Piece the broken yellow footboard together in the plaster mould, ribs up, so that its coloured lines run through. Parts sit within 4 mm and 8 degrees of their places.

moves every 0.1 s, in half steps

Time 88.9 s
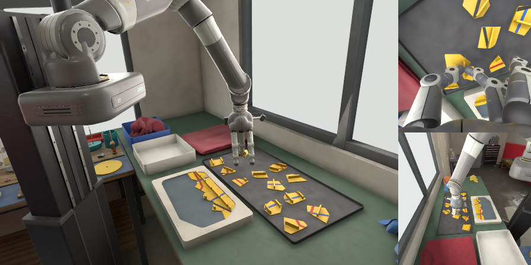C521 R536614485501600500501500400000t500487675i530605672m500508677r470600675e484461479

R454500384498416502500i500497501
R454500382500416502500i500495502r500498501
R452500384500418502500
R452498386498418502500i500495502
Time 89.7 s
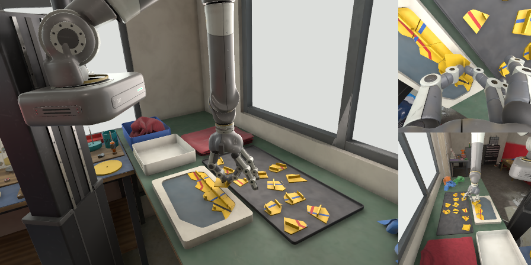C521 R515614434500600500597500475000t500487675i530595676m500508677r470597676e507447434

R454500384500418502500
R454506390500422502500
R461518410498434502500
R473526435498450500500
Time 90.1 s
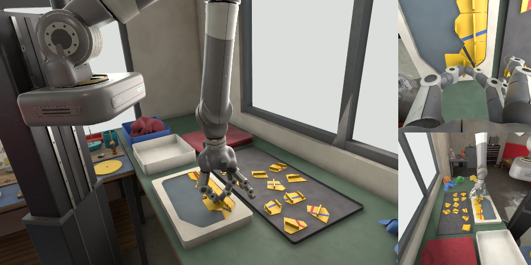C521 R506616413500600500597500526000t500487675i530595676m500508677r470597676e511448417

R486524465498470500500
R495516488498488500500
hold
R500502500500500500500
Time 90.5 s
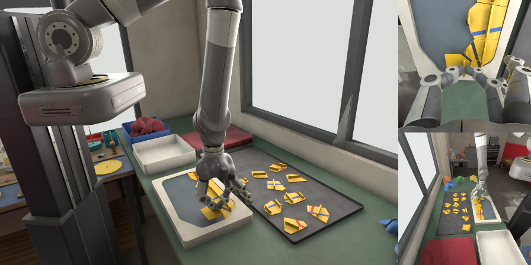C521 R504620409500600500592500540000t500487675i530595676m500508677r470597676e513452416

hold
hold
Ri500507497r500507496
Ri500511495r500510494
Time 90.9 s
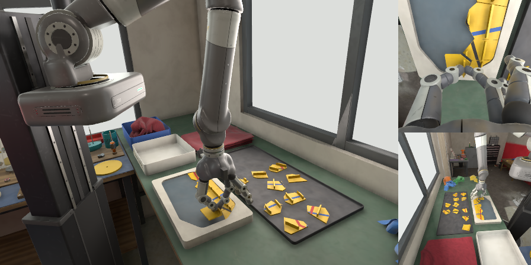C521 R505620409500600500592500540000t500487675i530598675m500508677r470600674e513452416

Ri500511494r500510494
R500498500500498500500i500510494r500510494
Ri500510493r500510493
R500500500i500510493r500510493
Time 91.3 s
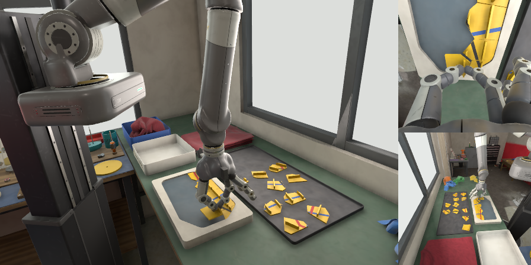C521 R505620409500600500591500541000t500487675i530611667m500508677r470612667e513452416

Ri500510493r500510493
Ri500510493r500509493
hold
hold
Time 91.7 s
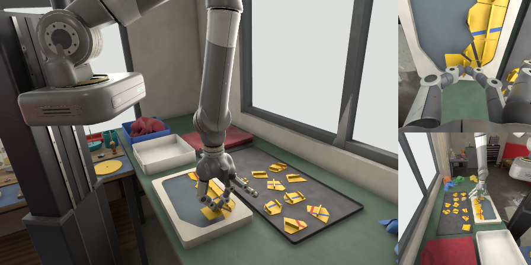C521 R505620409500600500591500541000t500487675i530622660m500508677r470620661e513452416

R504510498
R508518496
R506516496
R502512498
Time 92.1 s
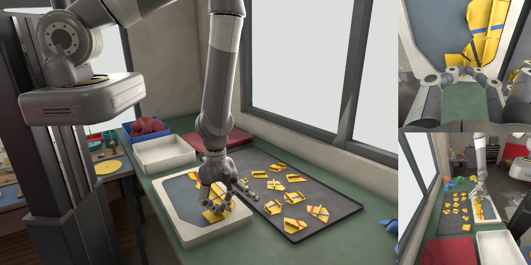C521 R506623408500600500591500541000t500487675i530623659m500508677r470618663e514455415

R500510500
R500508500
R502506500
R502504500
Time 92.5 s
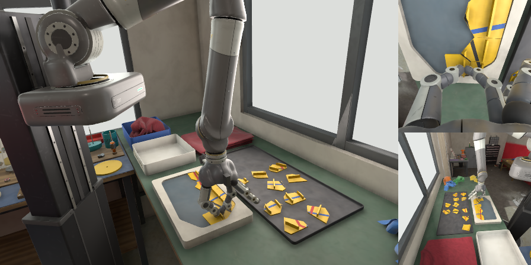C521 R506624408500600500591500541000t500487675i530623659m500508677r470618663e515457416

R502502502
hold
R500500500
hold
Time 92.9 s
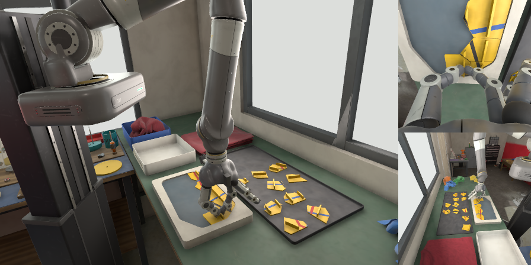C521 R506625408500600500591500541000t500487675i530623659m500508677r470618663e515457416

Rt500512495i500503498m500482491r500503498
Rt500504498i500501499m500494497r500501499
R500498500t500499500i500499500m500501500r500501500
Rt500498500m500502500r500499501
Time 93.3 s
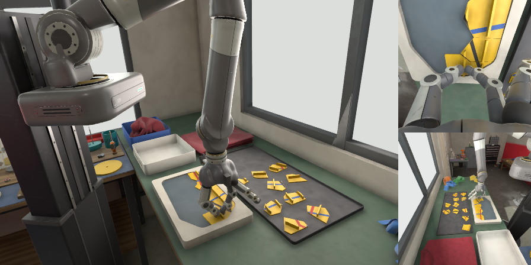C521 R506625408500600500591500541000t500487675i530622659m500510678r470619662e515457416

R500498500t500496500m500502500
R500496500t500496500m500503500
R500494500t500491500i500505496m500510500r500503498
R500486500t500494500i500508493m500509500r500504496
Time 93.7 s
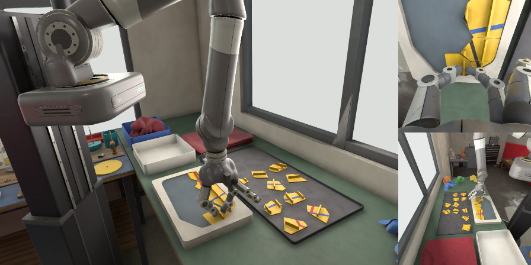C521 R506623408500600500591500541012t500481675i530618663m500516678r470619662e515456416

R502476500i500508493r500505495
R520460503500502500500i500505496
R542452508500504500500r500503497
R575466514500508500500r500506495
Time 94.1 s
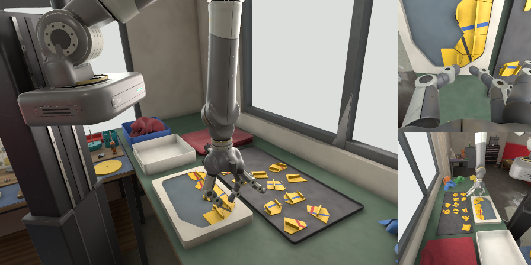C521 R513615409500600500592500539019t500478675i530624658m500520678r470618663e511448413

R601486521500510500500
R613498524500512502500
R613500524500514500500
R611502522500514500500
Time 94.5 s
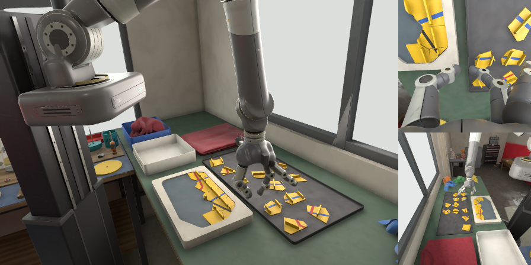C521 R538614415500600500596501529019t500478675i530624657m500520678r470624658e512449410

R607506522502512500500
R589518519502510498500
R565530513500508498500
R534526508
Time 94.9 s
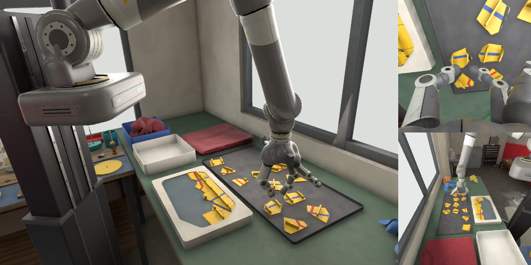C521 R555619418499600500597501522019t500478675i530625657m500520678r470624657e516459409

R512516503500502498500
hold
hold
hold
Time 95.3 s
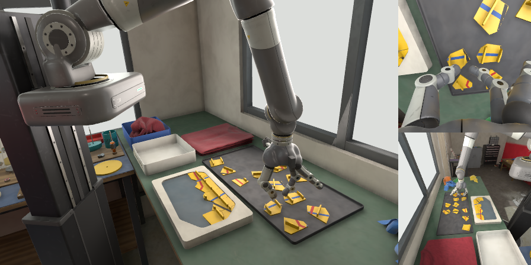C521 R556620419500600500598500522019t500478675i530625657m500520678r470624657e517461410

hold
hold
R500520498t500504500m500496500
R500540498
R500542500m500496500
